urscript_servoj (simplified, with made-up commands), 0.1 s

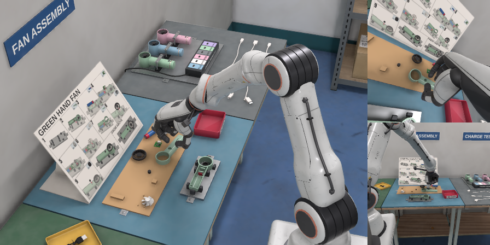R joints 44 24 110 43 24 -75, 552 -366 844, -2 2 -100, 95 -30 -3, 10, tips 24 44 155, 25 90 157, 9 61 105, -14 57 94, -30 55 85. Torso joints 467. Base. Camera 152 858 2018, 22 -73 -64, -96 -26 -2
servoj([0.7662, 0.4216, 1.9117, 0.7507, 0.4129, -1.3025])
rq_move(236)
set_thumb([0.024, 0.044, 0.155])
set_index([0.025, 0.090, 0.157])
set_middle([0.009, 0.061, 0.105])
set_ring([-0.014, 0.057, 0.094])
set_little([-0.030, 0.055, 0.085])
set_torso([0.467])
set_base([0.000, 0.000, 0.0000])

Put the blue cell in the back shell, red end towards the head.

servoj([0.7266, 0.5116, 1.7759, 0.5818, 0.3401, -0.9885])
set_thumb([0.025, 0.044, 0.155])
set_index([0.025, 0.089, 0.157])
set_little([-0.031, 0.056, 0.084])
set_base([0.000, 0.000, -0.0001])
